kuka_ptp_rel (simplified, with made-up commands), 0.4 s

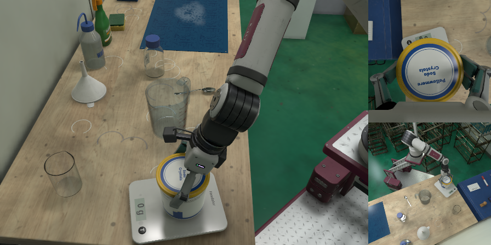R joints -108 -45 -120 119 -85 44 -90, 678 -266 1017, 29 -29 -92, -73 -68 -2, 114. Torso joints 487. Camera 949 74 1631, -46 -54 -71, -76 64 0

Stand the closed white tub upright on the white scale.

PTP_REL {A1 -0.54, A2 -0.78, A3 -0.83, A4 0.25, A5 -1.64, A6 -0.22, A7 1.38}
GRIP(106.3)
